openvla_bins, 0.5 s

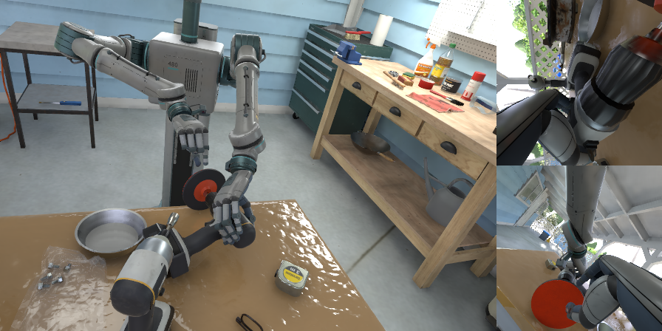R -123 -12 876, 14 99 5, 51 -3 -86, 17, tips 15 23 122, 15 72 123, 6 37 87, -9 31 78, -18 32 70. L -21 149 747, 33 94 0, 69 -24 68, 57, tips 15 -11 123, 20 -85 123, 5 -82 124, -12 -79 120, -28 -78 107. Camera 1407, 18 -83 -53

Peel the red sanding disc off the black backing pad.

128 134 130 128 128 128 45 128 128 128 128 128 128 128 128 128 128 128 128 128 128 128 128 128 128 128 128 128 115 128 128 128 128 128 128 128 128 128 128 128 128 128 128 128
